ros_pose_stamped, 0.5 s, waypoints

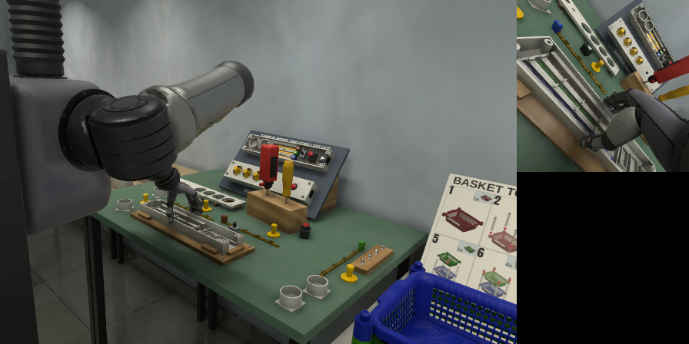R 461 58 42, -1 -2 -100, 97 -26 0, 62, tips 12 4 104, 17 78 105, 3 78 105, -11 78 102. Base. Camera -318 -536 433, 87 42 -26, 44 -90 5
pose: {position: {x: 0.4608, y: 0.0580, z: 0.0419}, orientation: {x: 0.792, y: 0.610, z: -0.007, w: 0.005}}
gripper: {position: 0.0620}
thumb: {thumb_x: 0.0122, thumb_y: 0.0037, thumb_z: 0.1045}
index: {index_x: 0.0172, index_y: 0.0781, index_z: 0.1055}
middle: {middle_x: 0.0034, middle_y: 0.0784, middle_z: 0.1050}
ring: {ring_x: -0.0105, ring_y: 0.0784, ring_z: 0.1023}
base: {forward: 0.0000, left: 0.0000, turn_left: 0.000}

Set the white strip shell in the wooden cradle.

pose: {position: {x: 0.4608, y: 0.0582, z: 0.0412}, orientation: {x: 0.793, y: 0.610, z: -0.009, w: 0.003}}
gripper: {position: 0.0671}
thumb: {thumb_x: 0.0123, thumb_y: 0.0002, thumb_z: 0.1045}
index: {index_x: 0.0174, index_y: 0.0812, index_z: 0.1055}
middle: {middle_x: 0.0033, middle_y: 0.0815, middle_z: 0.1051}
ring: {ring_x: -0.0104, ring_y: 0.0814, ring_z: 0.1022}
base: {forward: -0.0004, left: -0.0001, turn_left: 0.000}
